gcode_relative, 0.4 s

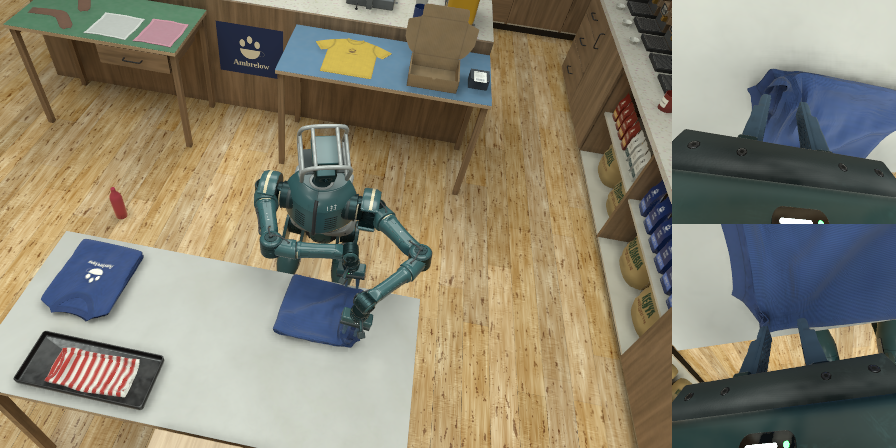R 317 197 884, 0 12 -99, -1 -99 -12, 34. L 529 225 885, 1 -16 -99, 1 -99 16, 33. Base. Camera 1532 227 2618, -66 -7 -75, -18 98 7

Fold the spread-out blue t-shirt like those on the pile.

T1 G91 G1 X1.9 Y-72.9 Z22.2 A-1.6 B0.2 C0.0 S35.3
T2 G91 G1 X-11.0 Y-4.6 Z20.0 A5.2 B-0.1 C0.0 S35.7
